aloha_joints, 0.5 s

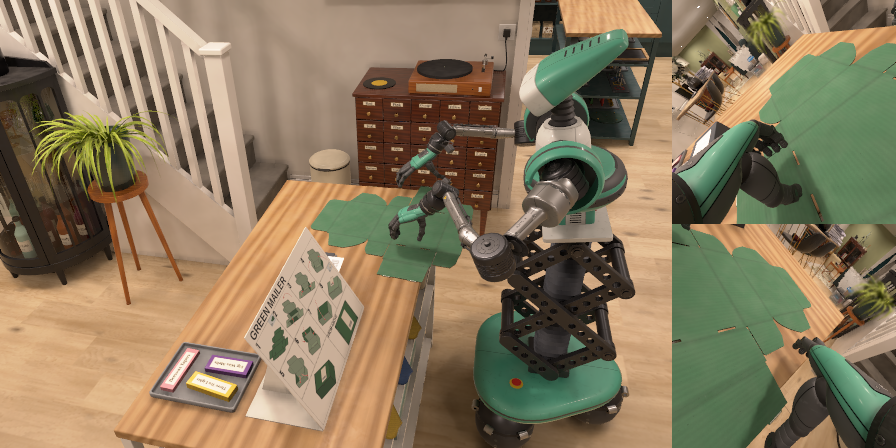R joints 21 54 -16 117 54 -70 10, 485 -251 831, -6 0 -100, 92 39 -6, 96, tips 15 -37 106, 21 130 107, 4 130 108, -13 131 105, -31 125 83. L joints 64 55 -71 127 32 -74 65, 477 118 849, 6 -1 -100, -99 14 -6, 58, tips 15 -11 125, 21 -83 126, 4 -84 125, -12 -84 121, -28 -86 109. Torso joints 220. Base. Camera 248 1603 1884, 25 -80 -55, -96 -26 -6
[1.110, 0.953, -1.247, 2.209, 0.555, -1.286, 1.128, 0.60, 0.015, -0.011, 0.125, 0.021, -0.083, 0.126, 0.004, -0.084, 0.125, -0.012, -0.084, 0.121, -0.028, -0.086, 0.109, 0.369, 0.948, -0.288, 2.034, 0.934, -1.224, 0.169, 1.00, 0.015, -0.037, 0.106, 0.021, 0.130, 0.107, 0.004, 0.130, 0.108, -0.013, 0.131, 0.105, -0.031, 0.125, 0.083, 0.220, 0.000, 0.000, 0.000]

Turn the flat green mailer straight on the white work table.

[1.058, 0.739, -1.368, 2.287, 0.209, -1.435, 1.298, 0.60, 0.015, -0.010, 0.125, 0.021, -0.084, 0.126, 0.004, -0.083, 0.125, -0.012, -0.084, 0.121, -0.028, -0.086, 0.109, 0.573, 0.892, -0.349, 1.703, 1.256, -1.228, -0.461, 1.00, 0.015, -0.037, 0.106, 0.021, 0.130, 0.107, 0.004, 0.130, 0.109, -0.013, 0.131, 0.105, -0.031, 0.125, 0.083, 0.220, 0.000, 0.000, 0.000]
